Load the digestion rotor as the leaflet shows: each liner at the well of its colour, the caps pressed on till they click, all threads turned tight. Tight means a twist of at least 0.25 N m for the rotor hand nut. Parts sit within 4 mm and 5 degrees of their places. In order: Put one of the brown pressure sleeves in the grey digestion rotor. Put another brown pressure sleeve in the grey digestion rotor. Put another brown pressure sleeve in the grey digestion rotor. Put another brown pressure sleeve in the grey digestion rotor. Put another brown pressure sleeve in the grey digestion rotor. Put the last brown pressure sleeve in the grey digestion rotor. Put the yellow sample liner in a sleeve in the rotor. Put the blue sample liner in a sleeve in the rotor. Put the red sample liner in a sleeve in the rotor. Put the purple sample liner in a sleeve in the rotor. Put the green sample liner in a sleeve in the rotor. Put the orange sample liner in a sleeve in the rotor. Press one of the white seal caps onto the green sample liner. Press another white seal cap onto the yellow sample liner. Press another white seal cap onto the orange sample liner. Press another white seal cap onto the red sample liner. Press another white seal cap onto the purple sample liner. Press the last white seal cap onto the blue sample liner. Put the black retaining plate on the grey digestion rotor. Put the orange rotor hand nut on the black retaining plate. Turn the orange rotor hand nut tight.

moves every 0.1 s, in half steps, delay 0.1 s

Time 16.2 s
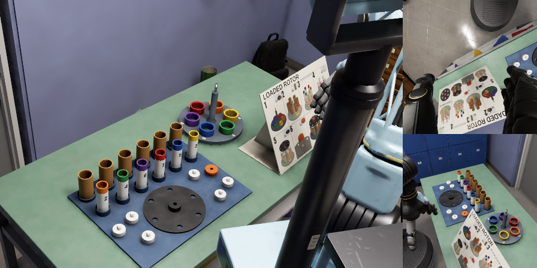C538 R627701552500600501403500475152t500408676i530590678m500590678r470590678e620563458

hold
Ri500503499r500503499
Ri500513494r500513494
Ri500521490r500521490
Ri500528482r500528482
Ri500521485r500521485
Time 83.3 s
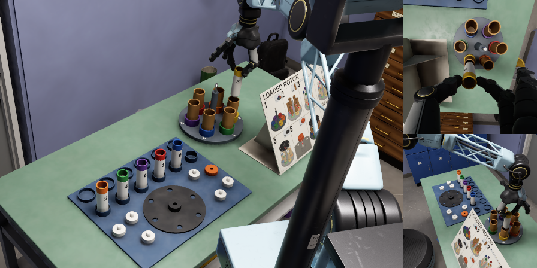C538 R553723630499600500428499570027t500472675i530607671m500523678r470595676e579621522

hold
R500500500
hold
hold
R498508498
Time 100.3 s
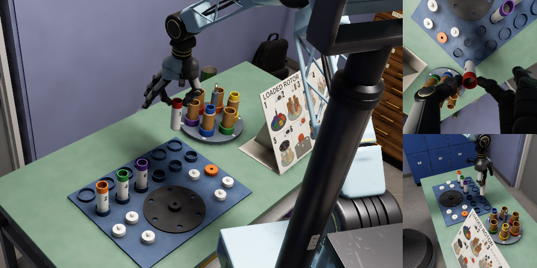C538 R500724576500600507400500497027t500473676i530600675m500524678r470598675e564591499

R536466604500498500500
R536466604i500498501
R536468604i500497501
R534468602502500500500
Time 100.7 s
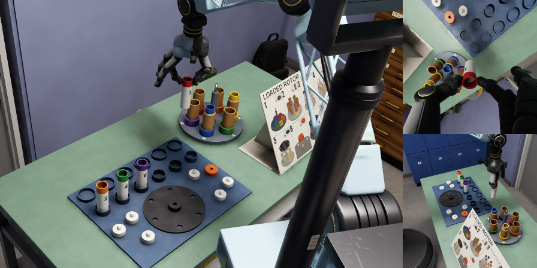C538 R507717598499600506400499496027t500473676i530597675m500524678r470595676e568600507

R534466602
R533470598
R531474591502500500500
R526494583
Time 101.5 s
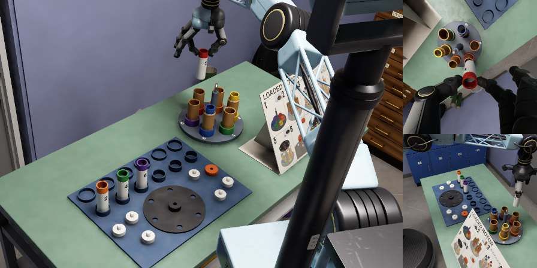C538 R520712636498600506400499496027t500473676i530594676m500524678r470595676e564634524

R500546502
R498530500
R500518498
R500512498
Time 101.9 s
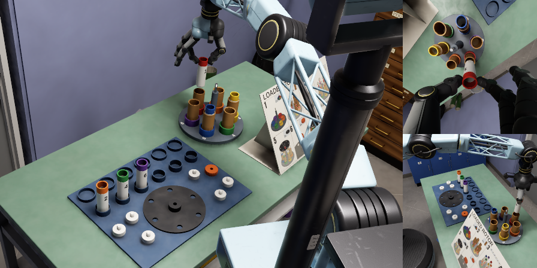C538 R520722638498600507400499496027t500473676i530594676m500524678r470595676e564640526

hold
hold
hold
R500500500
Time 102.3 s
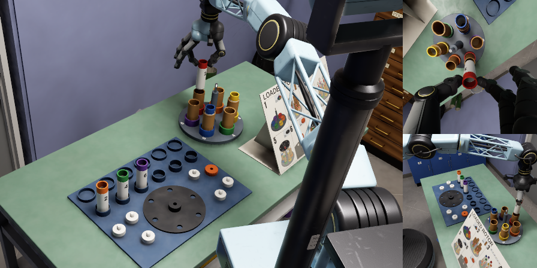C538 R520723638499600507400499496027t500473676i530594676m500524678r470595676e564640526

R500508500
R500516500
R500520498
R500520498
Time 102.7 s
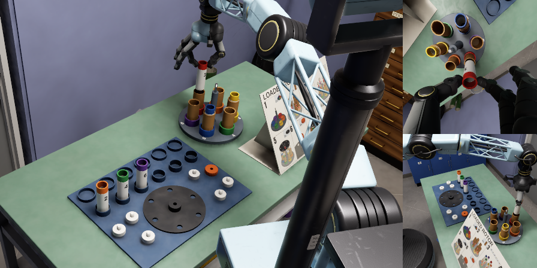C538 R520725638498600507400499496027t500473676i530594676m500524678r470595676e564640526

R500522500
R502528500
R500538500
R500550500
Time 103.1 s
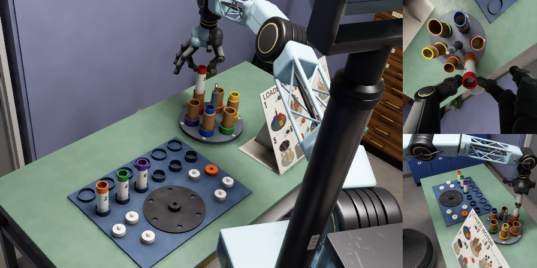C538 R520730638499600507400499496027t500473676i530594676m500524678r470595676e564642527

R500564500
R500574500
R500562500
R500544498
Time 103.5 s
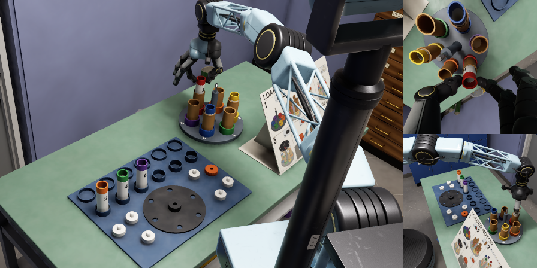C538 R520743638499600507400499496027t500473676i530594676m500524678r470595676e564648528

R500524500
R502516500
R500510500
hold
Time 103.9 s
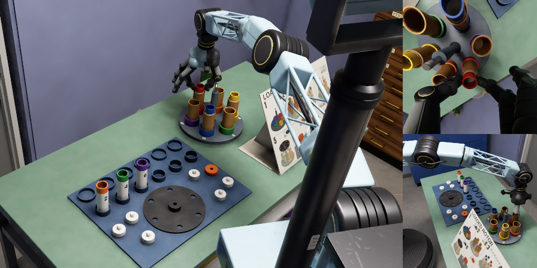C538 R520750638499600507400499496027t500473676i530594676m500524678r470595676e563652529

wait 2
Rt500506498m500490497
R500502500t500499500m500499500
Rm500501500
R500500498t500499500
R500488498m500501500
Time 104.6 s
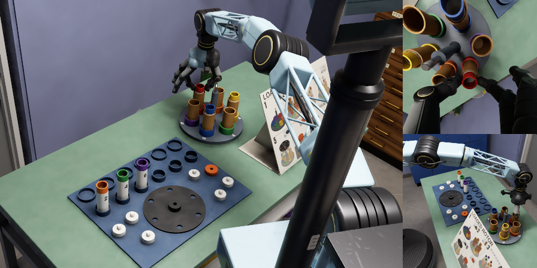C538 R520750638498600507400499496030t500472676i530594676m500526678r470595676e563652529

R500470500t500499500
R500444498t500495500i500502499m500505500r500502499
R499424492t500490500i500515492m500509500r500515492
R490410475t500488500i500520489m500512500r500520489e516424483
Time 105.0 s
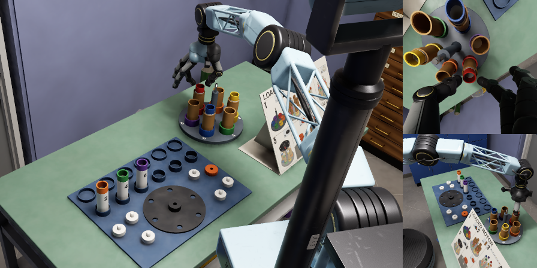C538 R520742637499600508400499496035t500470676i530595676m500528678r470596676e564648528

R480412454t500489500m500511500r500520488
R473428431498502500500i500515490r500516489
R464452412i500512491r500511491
R459476402496502500500i500510492
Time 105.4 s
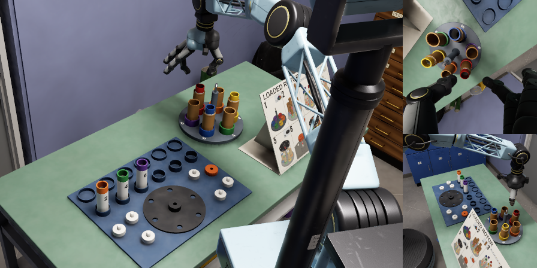C538 R516726626498600508400499496058t500458676i530617664m500540678r470619662e567629523

R460490400496502500500m500501500
R460498398496504500500r500502498
R458498397496504500500
R456498397496502500500
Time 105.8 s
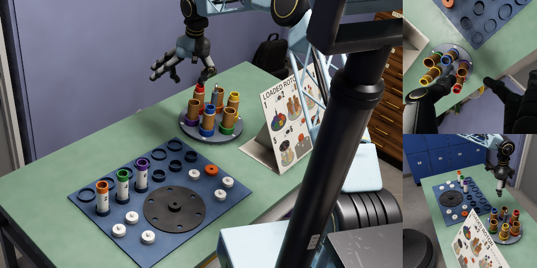C538 R507724605499600506400499499060t500457676i530624657m500541678r470624657e566610513

R458498399494502499500
R458498399
R458498399496502500500
R458498397496502500500
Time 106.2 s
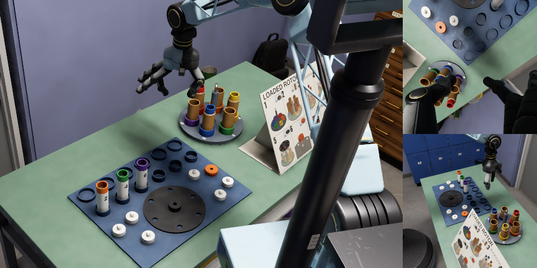C538 R498724584499600504400499500060t500457676i530624657m500541678r470625657e563598504

R458498397496504500500
R458498397
R458498397496502500500
R458498399496502500500
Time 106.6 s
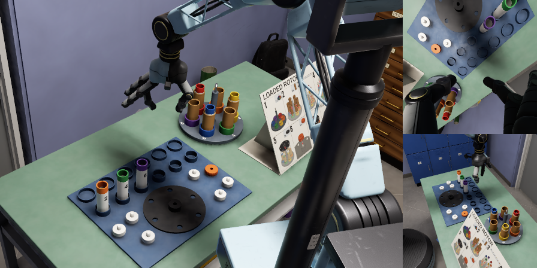C538 R489724562500600503400500502060t500457676i530624657m500541678r470625657e559589495

R458500399496502500500
R458504399496502500500
R459512402
R466538416498502500500
